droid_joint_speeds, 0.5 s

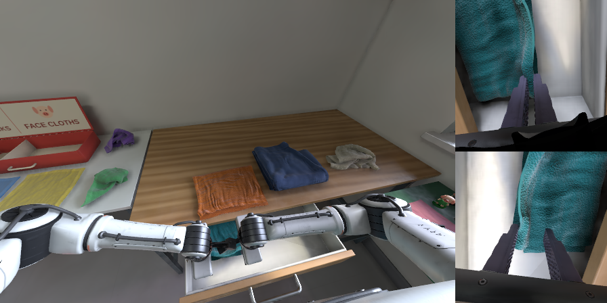R joints 43 35 -91 114 33 -80 -6, 334 -114 712, 19 0 -98, 98 1 19, 42. L joints 66 16 -112 107 50 -73 13, 320 28 724, 13 0 -99, -99 0 -13, 9. Torso joints 393. Base. Head -12 42. Camera 152 -17 1369, 73 -15 -67, -21 -98 0

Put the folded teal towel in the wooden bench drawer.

[0.01, 0.02, 0.01, 0.09, 0.01, -0.06, 0.03, 0.67, 0.00, 0.00, 0.00, 0.00, 0.00, 0.00, 0.00, 0.97, 0.000, 0.000, 0.000, 0.000, 0.00, 0.00]
